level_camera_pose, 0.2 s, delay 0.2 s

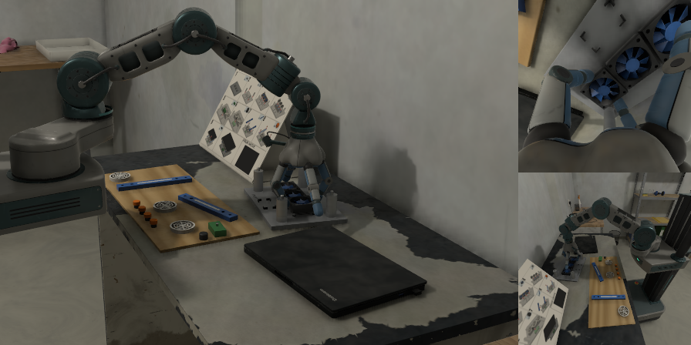R 106 596 1578, 0 100 0, 96 0 27, 56, tips 0 -38 159, 124 0 138, 0 37 158, -124 0 138. Base. Camera 641, 0 32 95, 100 -1 0
R527649644500600500596500527056t500500500i500500500m500500500r500500500 B500500500

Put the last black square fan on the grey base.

R526648645500600500597500526041t500506499m500491498
